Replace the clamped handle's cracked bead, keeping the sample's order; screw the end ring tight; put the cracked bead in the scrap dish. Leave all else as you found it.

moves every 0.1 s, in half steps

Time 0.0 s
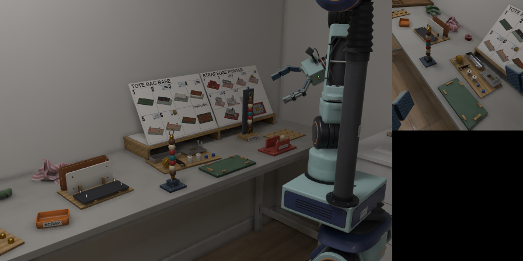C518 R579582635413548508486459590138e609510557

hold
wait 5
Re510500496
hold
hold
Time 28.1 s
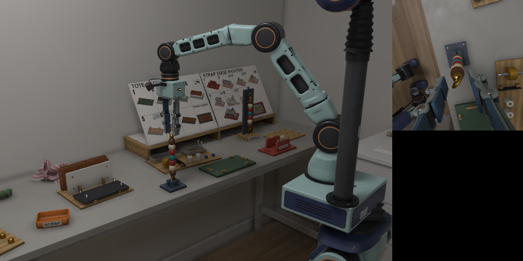C518 R477612609501600500440500580036e556527573

R500500500500566500500
R501500502500536500500
hold
hold
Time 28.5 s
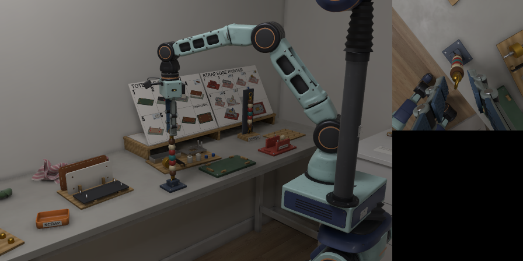C518 R477612609501600500468500595036e556527573

R500500500500498500464
hold
hold
hold
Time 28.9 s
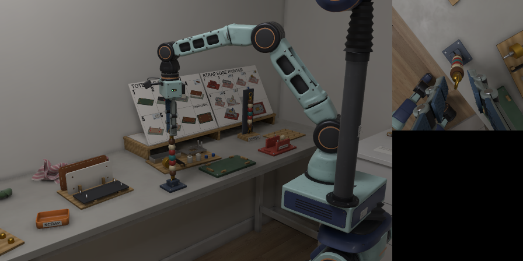C518 R477612609501600500468500595036e556527573

hold
hold
hold
hold
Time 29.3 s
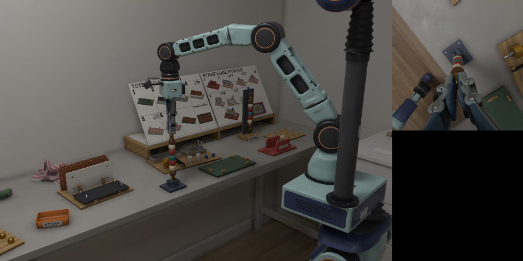C518 R477612609501600500468500595004e556527573

hold
hold
hold
hold
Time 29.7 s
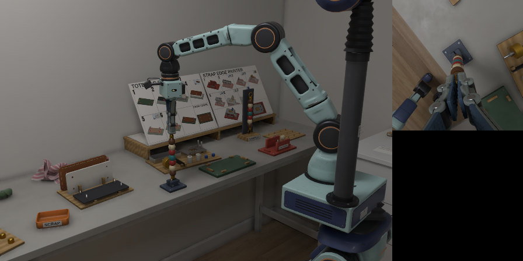C518 R477612609501600500467500595003e556527573

R498500501500476500500
R498500501500446500500
R498500501500420500500
R498500501500400500500
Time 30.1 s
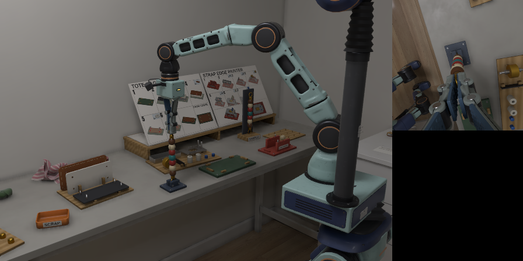C518 R477612609501600500429500571003e557527575

R498500501500392500500
R500498500500390500500
R500498500501390502500
R500498500501390502500
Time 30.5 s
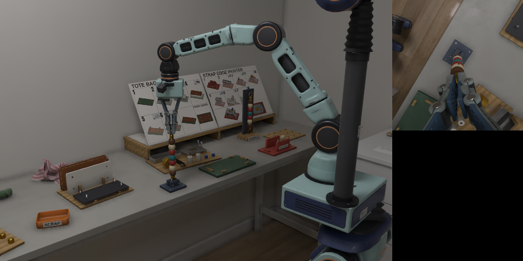C518 R477612609501600500400501495003e558528578

R500498500500392500500
R500498500500392500500
R501498502500390500500
R501498502500390500500
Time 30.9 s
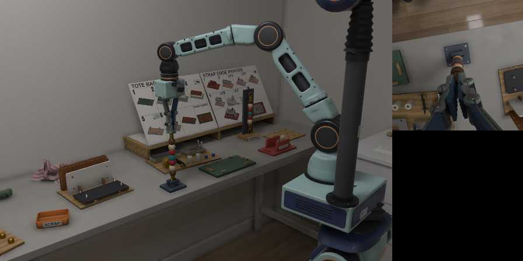C518 R477612609501600500436501423003e559528582

R501498502501392502500
R501498502501390502500e511504526
R501498502501390502500
R501498502500390500500
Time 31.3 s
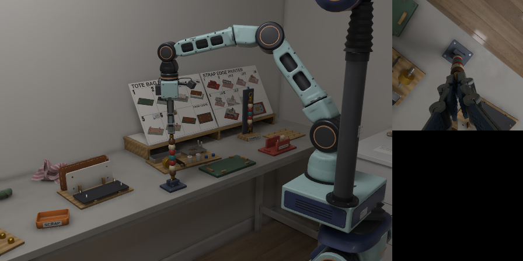C518 R477612609501600501514501401003e561530587

R501498502500390500500
R501498502499392503500
R502498503501390502500
R502498503500390500500
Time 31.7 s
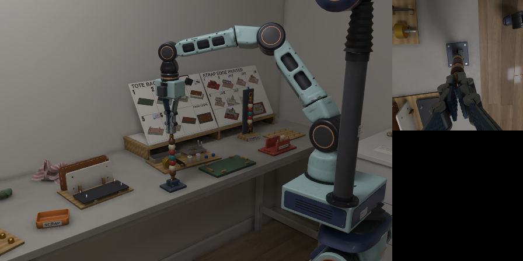C518 R477612609501600501582500443003e562531591

R502498503500390500500
R502498503500392500500
R502498503500390500500
R502498503500392500500e507514531
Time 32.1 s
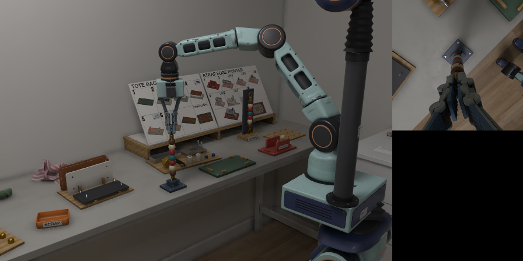C518 R477612609501600501598499522003e563533596

R502498503500390500500
R502498503500390500500
R502498503500390500500
R502498503500394500500
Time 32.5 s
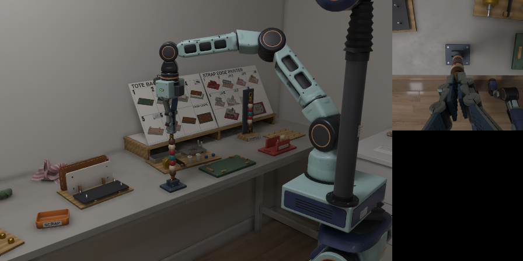C518 R477612609501600501550499587003e564536602

R501498502500412500500
R501498502500434500530
R501498502498462501500
hold
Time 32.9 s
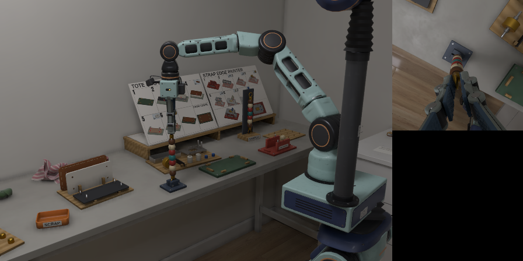C518 R477611609500600500511500599018e565539605

hold
hold
R500500500
hold
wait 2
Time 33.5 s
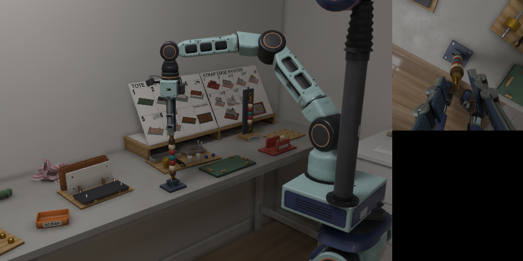C518 R477611609500600500511500599036e565539605

R500500500500524500500
R500500500502550499500
R499500498502574499500
R499500498500590500500e499490484
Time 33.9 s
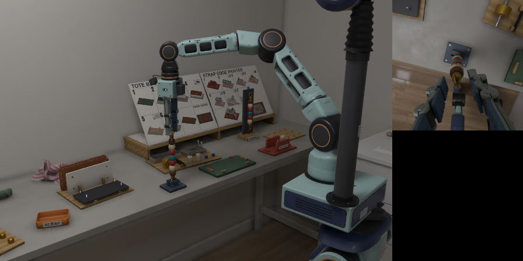C518 R477612609501600501543499590036e564537603

R500500500500598500500
R500500500500602500500
R500500500500602500500
R500500500500600500500
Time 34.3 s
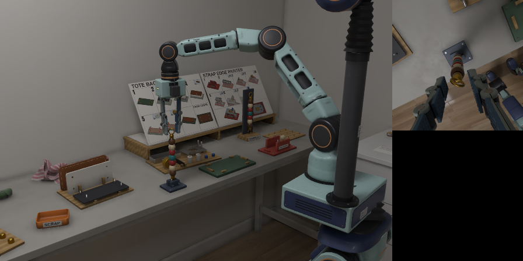C518 R477612609500600501593499536036e564534598

R500500500500600500500
R500498500500600500500
R500500500500600500500
R500500500500600500500
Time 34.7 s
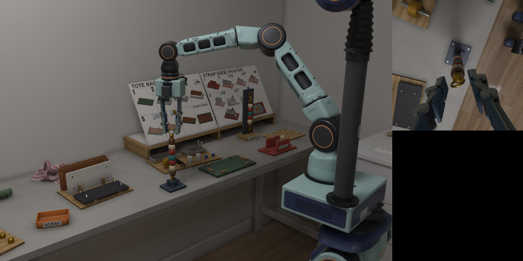C518 R477611609500600501592500462036e563531593

R500500500500600500500
R500500500500596500500
R500500500499580498500
R500500500499562498500e498498497
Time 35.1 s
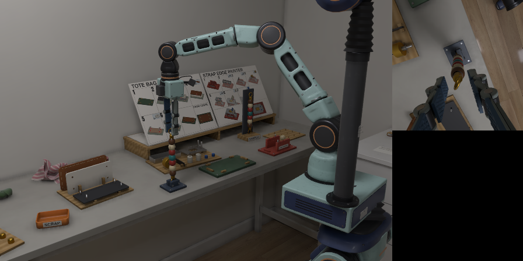C518 R477612609501600501546500411036e562530588

R500500500500534500500
hold
R500500500
R500500500500500500464
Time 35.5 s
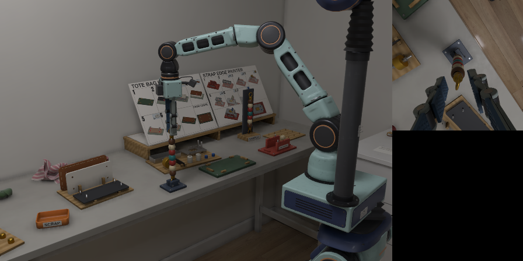C518 R477612609501600501532500405036e562530589

hold
hold
hold
hold
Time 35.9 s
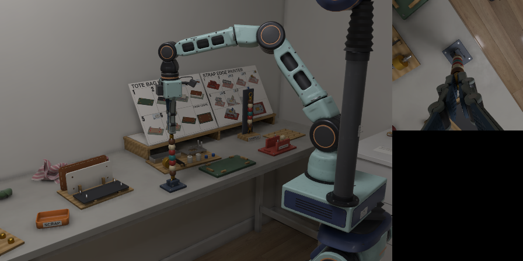C518 R477612609501600501532500405004e562530589

hold
hold
hold
hold
hold
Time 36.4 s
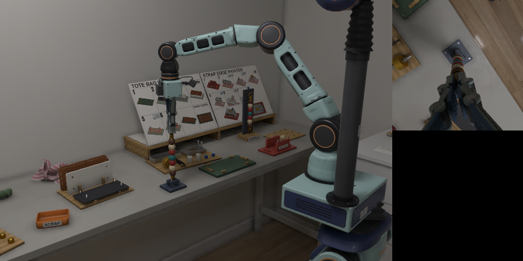C518 R477612609501600501532500405003e562530589

R498498501500476500500
R498498501500448500500
R500498500500424500500
R500498500501406502500
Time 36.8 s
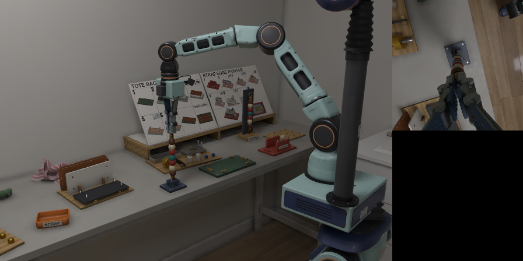C518 R477612609501600501569500428003e562530590

R500498500501398502500
R501500502500400500500
R500500500499416498500
R500500500500438500500
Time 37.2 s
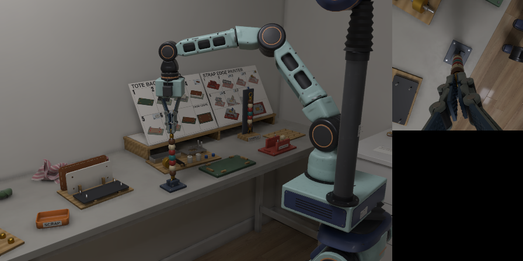C518 R477611609501600500599499488003e563532594

R500494500500464500500
R502490499
hold
hold
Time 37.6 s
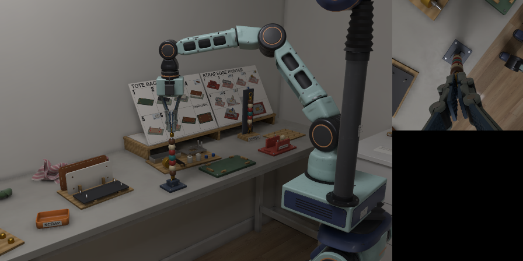C518 R478610609501600500600499498003e563532595

hold
R498480501
R498460501
R495458503500496500500
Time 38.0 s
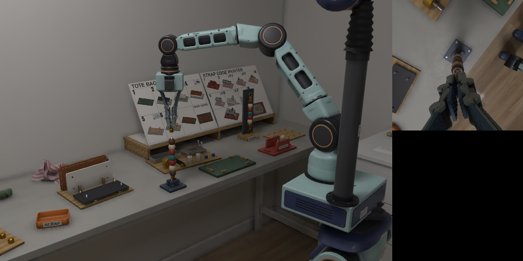C518 R477605609500600500600500498003e563532594

R488472507500492500500
R479508515500488500500
R473542521500482500500
R465570526500474500500
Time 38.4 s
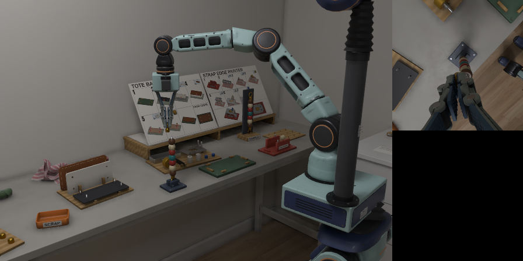C518 R472609613501600500599499510003e559536596

R461582531501470502500
R457588533501470502500
R459588532501470502500e460566527
R462590530501468502500
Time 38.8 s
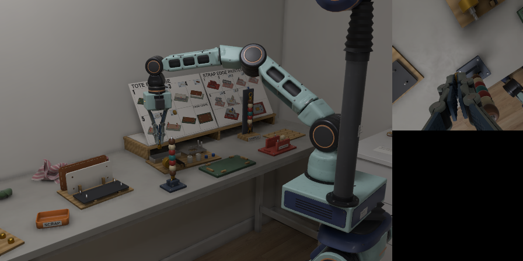C518 R464628620501600500594499533003e550549602

R466590525501468502500
R470594521501468502500
R479598515501472502500
R488592512501480502500
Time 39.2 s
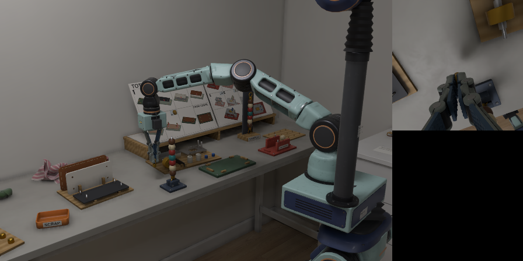C518 R458649624501600500585499553003e542563606

R494580506501488502500
R497560502
R497540499
R500526500
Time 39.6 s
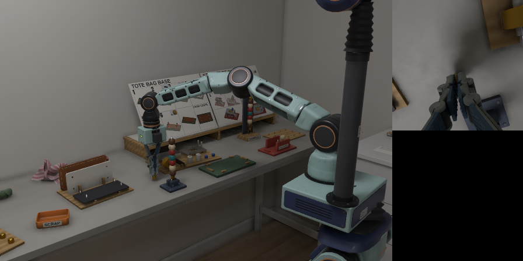C518 R458661625501600500583499556003e540569607

R500518500
hold
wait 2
R500504500
R500508500
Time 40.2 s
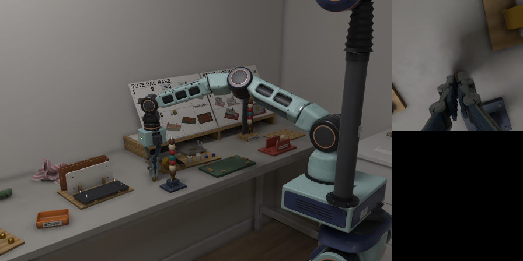C518 R458662625501600501583499556003e540570607

R500512500
R500500500
hold
hold
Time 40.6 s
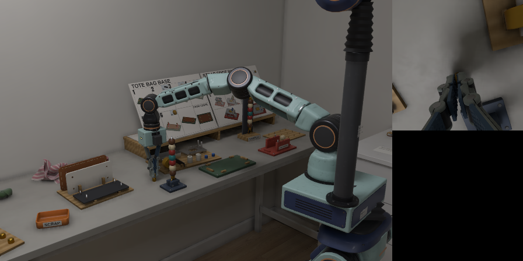C518 R458662625501600501583499556003e540570607

hold
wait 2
R500500500500500500530
hold
hold
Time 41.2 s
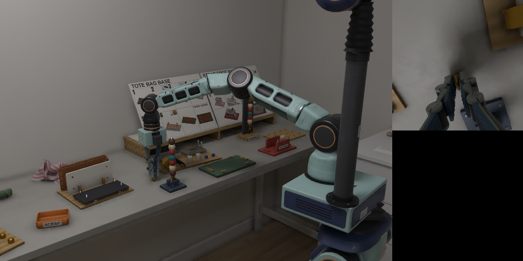C518 R458662625501600501583499556016e540570607

hold
hold
hold
R500494500
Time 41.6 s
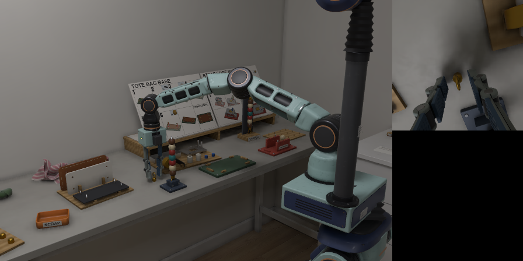C518 R458662625501600501583499556036e540570607

R500478500
R500458500
R502444499
R509436495502498503503
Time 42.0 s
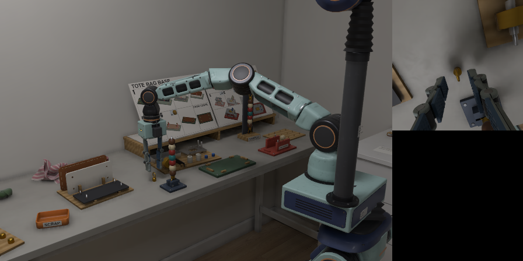C518 R458652625500600501583499556036e541566606

R519426486507494507500
R532418476511490510500
R538414470516488514500
R539416469517486516500
